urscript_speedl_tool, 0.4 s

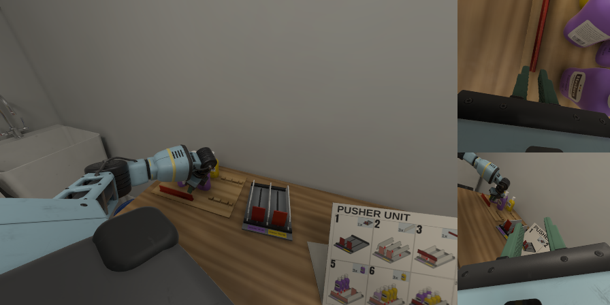R 346 255 35, -41 -1 91, 66 -70 29, 36. L -173 544 571, -41 90 16, 36 0 93, 17. Base. Head 41 31. Camera 1433, 0 52 85, 100 0 0

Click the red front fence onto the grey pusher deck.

speedl(in_tool([0.000, 0.000, 0.000, 0.00, 0.00, 0.00]), a=5) # right
rq_move(172) # right
speedl(in_tool([-0.013, 0.003, 0.025, 0.01, 0.02, 0.00]), a=5) # left
rq_move(215) # left
set_base([0.000, 0.000, 0.000])
set_head([0.00, 0.00])
